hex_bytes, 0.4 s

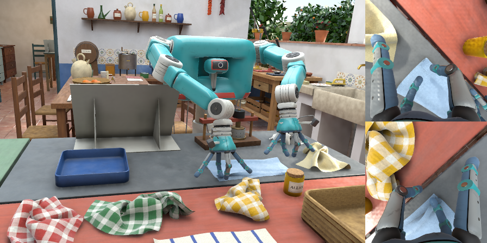R 150 425 922, 7 95 -31, -23 32 92, 25, tips 0 -19 123, 90 0 114, 0 19 123, -92 0 112. L 400 385 1039, 9 95 -30, 23 -31 -92, 25, tips 0 19 123, 92 0 112, 0 -19 123, -94 0 111. Base. Camera 452, 1 26 96, 100 -4 0

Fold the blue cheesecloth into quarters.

8207F26D476A8027FFCE88008008008008008008008008008008008008E07996E98C57FF800CDB800800800800800800800800800800800800800800800
